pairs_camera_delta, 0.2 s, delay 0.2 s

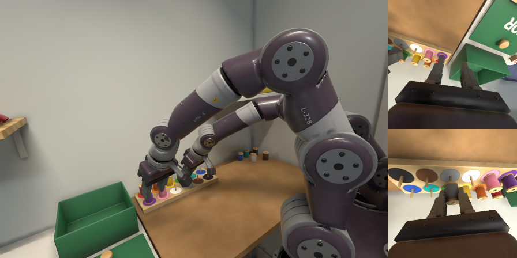R -32 188 749, -37 73 57, -65 24 -72, 30. L -122 183 536, -27 79 55, -71 22 -66, 41. Base. Camera 1246, -7 -97 -25

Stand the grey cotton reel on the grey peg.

R: position x=+1 y=+13 z=+4 grip=-3 | L: position x=+0 y=+0 z=+0 | base forward=+0 left=+0 turn_left=+0.0
